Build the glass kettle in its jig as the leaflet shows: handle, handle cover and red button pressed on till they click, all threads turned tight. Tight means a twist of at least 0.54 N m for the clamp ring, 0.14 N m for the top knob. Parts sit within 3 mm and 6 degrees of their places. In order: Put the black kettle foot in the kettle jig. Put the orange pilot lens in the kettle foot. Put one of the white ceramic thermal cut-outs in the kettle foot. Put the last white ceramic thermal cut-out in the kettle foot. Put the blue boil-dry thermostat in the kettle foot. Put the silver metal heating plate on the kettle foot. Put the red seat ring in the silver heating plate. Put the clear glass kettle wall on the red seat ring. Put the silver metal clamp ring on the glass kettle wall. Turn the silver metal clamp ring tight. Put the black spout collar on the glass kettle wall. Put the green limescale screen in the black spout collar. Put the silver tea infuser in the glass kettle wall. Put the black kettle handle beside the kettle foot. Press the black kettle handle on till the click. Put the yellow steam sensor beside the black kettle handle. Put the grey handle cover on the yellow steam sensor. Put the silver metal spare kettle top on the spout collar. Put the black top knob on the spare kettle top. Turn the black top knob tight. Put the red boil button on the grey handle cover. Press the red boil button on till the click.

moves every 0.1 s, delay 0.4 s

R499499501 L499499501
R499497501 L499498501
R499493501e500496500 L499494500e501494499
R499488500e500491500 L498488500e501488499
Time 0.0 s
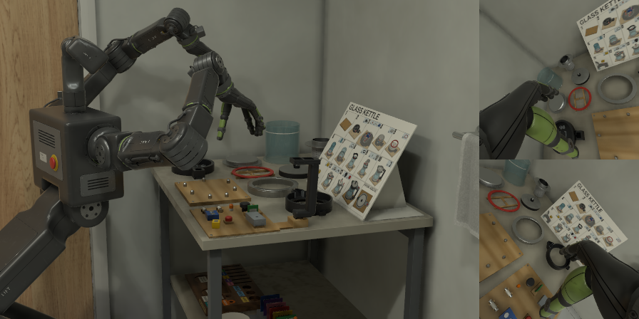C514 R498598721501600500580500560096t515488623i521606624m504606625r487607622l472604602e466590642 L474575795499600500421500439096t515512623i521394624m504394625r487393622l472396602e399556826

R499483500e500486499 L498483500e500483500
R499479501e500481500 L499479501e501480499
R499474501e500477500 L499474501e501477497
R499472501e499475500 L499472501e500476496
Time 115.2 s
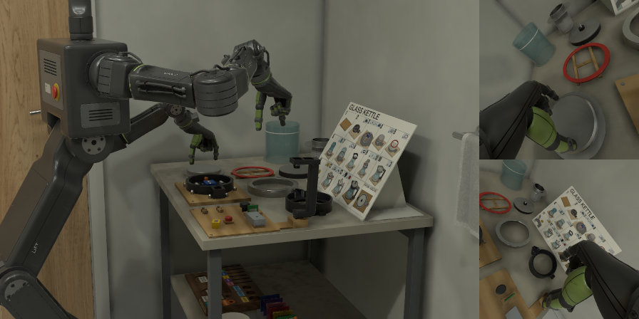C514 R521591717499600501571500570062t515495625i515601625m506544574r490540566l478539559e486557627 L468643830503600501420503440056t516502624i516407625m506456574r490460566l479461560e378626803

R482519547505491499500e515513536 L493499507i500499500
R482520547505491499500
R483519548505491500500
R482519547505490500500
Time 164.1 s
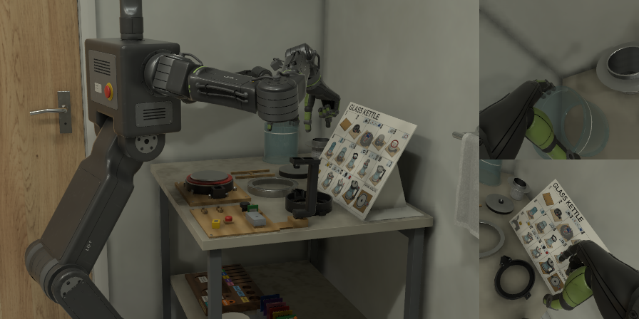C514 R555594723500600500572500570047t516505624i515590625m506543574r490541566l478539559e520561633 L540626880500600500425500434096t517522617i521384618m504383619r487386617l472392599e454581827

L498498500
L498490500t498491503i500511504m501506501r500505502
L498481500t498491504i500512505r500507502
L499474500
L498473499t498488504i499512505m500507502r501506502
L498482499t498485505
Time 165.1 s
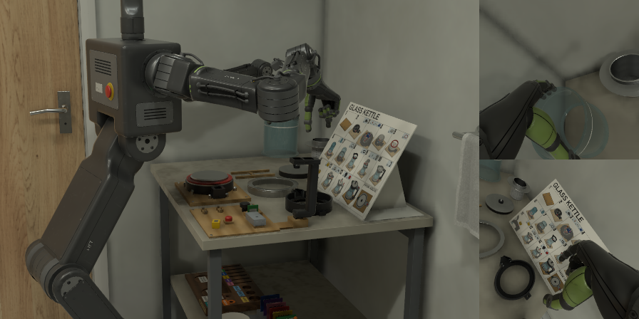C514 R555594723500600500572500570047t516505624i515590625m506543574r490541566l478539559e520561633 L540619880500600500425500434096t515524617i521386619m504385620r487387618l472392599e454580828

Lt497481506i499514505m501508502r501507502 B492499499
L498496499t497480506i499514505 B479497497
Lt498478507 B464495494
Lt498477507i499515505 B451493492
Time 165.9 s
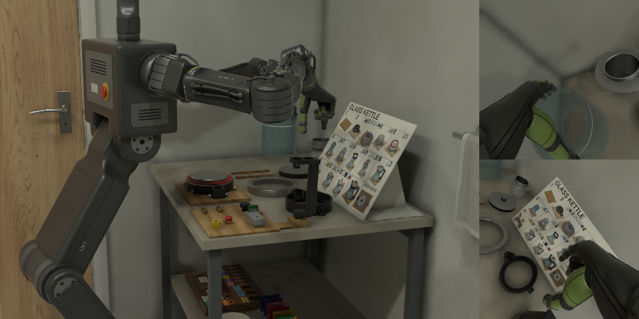C514 R550594718500600500572500569047t516505624i515590625m506543574r490541566l478539559e512561627 L536619875499600500424499435096t515523617i521386619m504385620r488387618l472392599e448580823

B460495494
B474497496
Lm501508501r501509503 B488498498
hold
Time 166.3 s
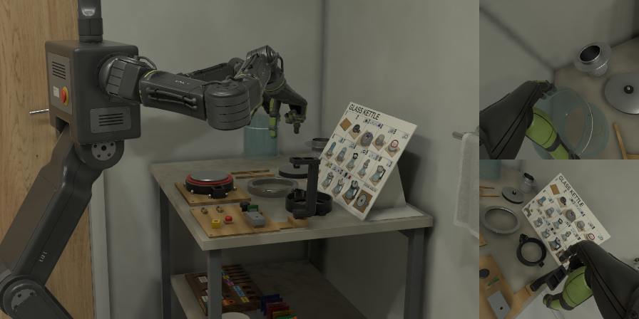C514 R528593696501600501574499567047t516505624i515590625m506543574r490541566l478539559e491561608 L519616854500600500423500437096t515523617i521387619m504385620r488388618l472392599e432579806

hold
hold
hold
Lt498477507i498515505r501510503
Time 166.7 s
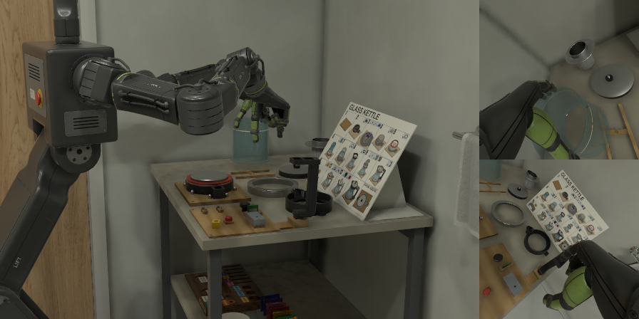C514 R518593687501600501575499566047t516505624i515590625m506543574r490541566l478539559e480561600 L511617845500600500422500438096t515523617i521387619m504385620r488388619l472392599e424578797

hold
hold
hold
hold
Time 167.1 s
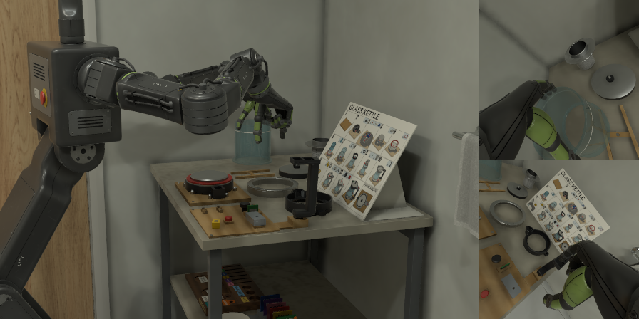C514 R520594689500600500575500566047t516505624i515590625m506543574r490541566l478539559e480561600 L513618846500600500422500438096t516523617i521387619m504385620r488388619l472392599e424579798

L496492496500501500500
L493486491500504500500
L488485481500508500500
L483487470500513500500t496477506r501510503
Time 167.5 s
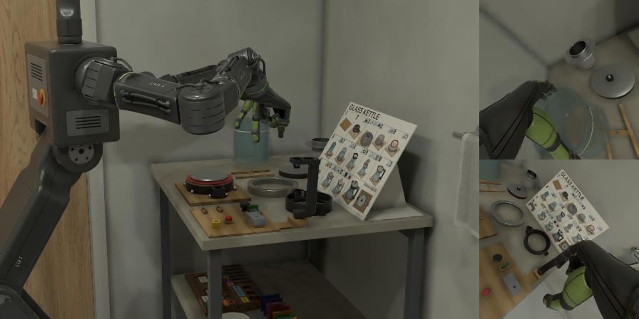C514 R519593688500600500575500566047t516505624i515590625m506543574r490541566l478539559e480561600 L512617845500600500422500438096t516524617i521387619m504385620r488388619l472392599e424579798

L479489463499516500500
L478488459499518500500
L477488458499519501500
L477488458499519501500
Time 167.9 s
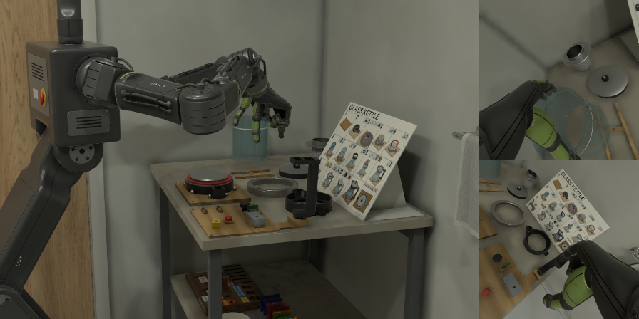C514 R519594688500600500575500566047t516505624i515590625m506543574r490541566l478539559e480561600 L510614841500600500418500443096t516524617i521387619m504385620r488388619l472392599e421583799

L477488458499519501500m501509502r501512503
L477489458499519501500
L477491459499518500500
L477493459499518500500
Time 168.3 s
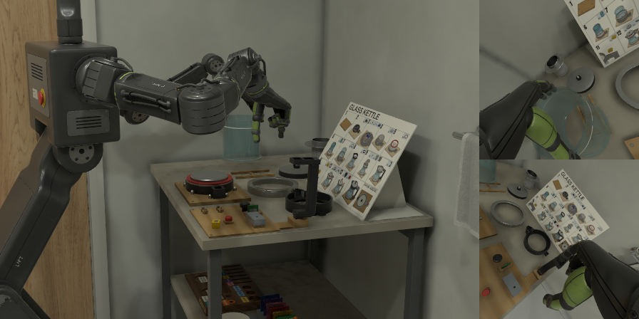C514 R519594688500600500575500566047t516505624i515590625m506543574r490541566l478539559e480561600 L501610825500600500406500465096t516523617i521386619m504385620r487388619l472392599e412595800

L477496458499519501500t495479506
L478499458499519501500
L478500459499519501500
L477500459499518501500
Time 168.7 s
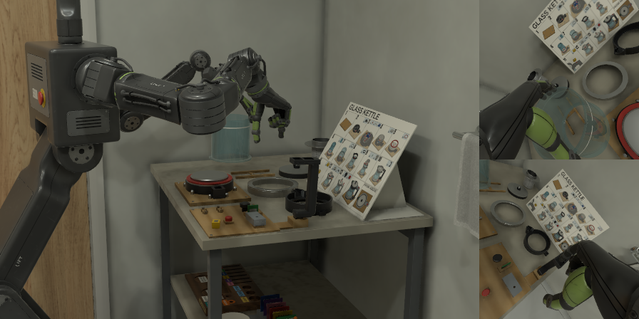C514 R519594688500600500575500566047t516505624i515590625m506543574r490541566l478539559e480561600 L492606807500600500400500491096t516523617i521386619m504385620r487388619l472392599e406601799

L479500462499517500500
L481500467499515500500e493504500
L487502477499510500500e492500505
L492503487499506501500e493499506
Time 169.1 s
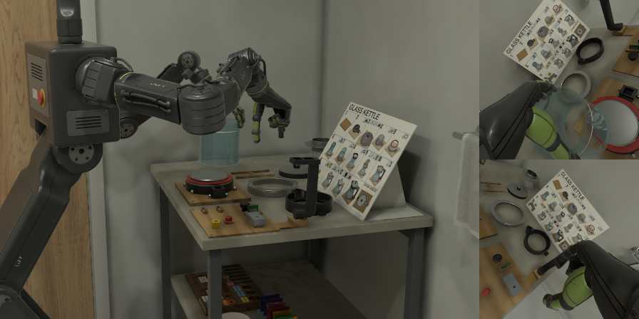C514 R519594688500600500575500566047t516505624i515590625m506543574r490541566l478539559e480561600 L482606789500600500402500518096t516523617i521387619m504385620r487388619l472392599e402606797

L496502495t494479506r502512504e497500503
Le499500501
hold
hold
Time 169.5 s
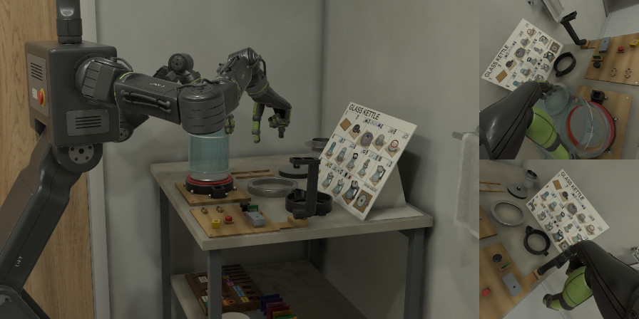C514 R519593688500600500575500566047t516505624i515590625m506543574r490541566l478539559e480561600 L475607775500600500408500539096t516523617i521387619m504385620r487388619l472392599e399608797

Lt495480506i499514504r502511503
hold
hold
hold
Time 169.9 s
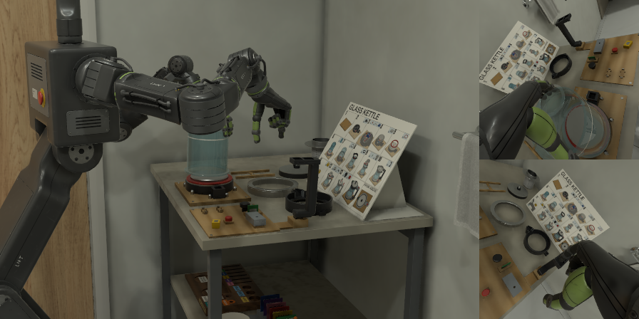C514 R520594688500600500575500566047t516505624i515590625m506543574r490541566l478539559e480561600 L474608774499600499409500541096t515523617i521387619m504385620r488388619l472392599e398608798

L500502500501500498500
L500505500502500496500t497480506r501512503
L499506500
L499504500
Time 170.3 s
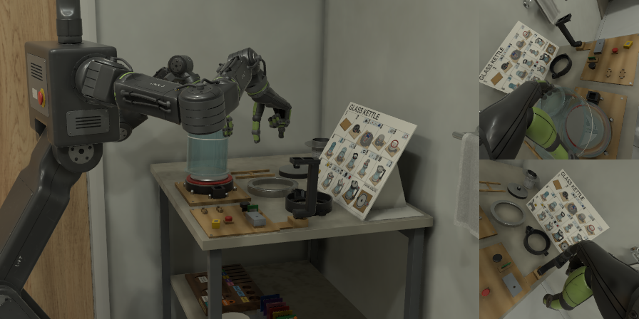C514 R519594688500600500575500566047t516505624i515590625m506543574r490541566l478539559e480561600 L474608774499600499409500541096t514524617i521387619m504386620r488388619l472392599e398608798

L499503500500500499500
L499503500
hold
hold
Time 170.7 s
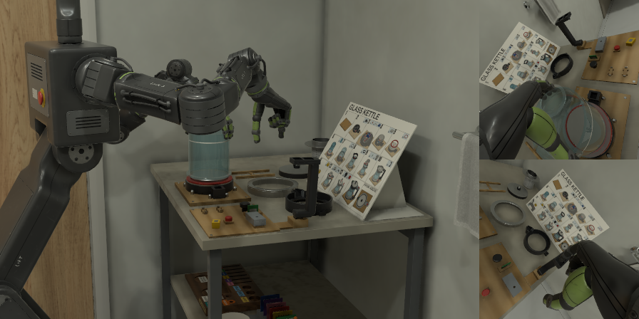C514 R519594688500600500575500566047t516505624i515590625m506543574r490541566l478539559e480561600 L475611774503600501409502541096t514524617i521387619m504386620r488388619l472392599e396610797

hold
L498498501
L498501501t502484506i499510503m500507501r501509503
L499501500t499495502i500503501m500502500r500503501
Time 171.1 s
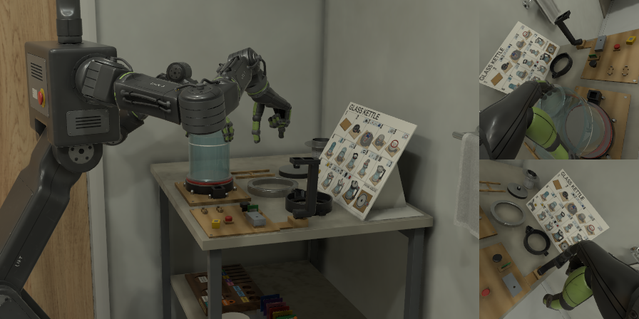C514 R519594688500600500575500566047t516505624i515590625m506543574r490541566l478539559e480561600 L475613774503600501409503541096t515524617i521387619m504386620r488388619l472392599e395611797

Lt499501499i500499499m500499499r500499499l500499499
Lt498503498i500497498m500497498r500497498l500497498
Lt500505497i500496497m500495497r500495497l500495496
Lt498509492i500488491m500489491r500488490l499488489
Lt496507493m500491493r500490492
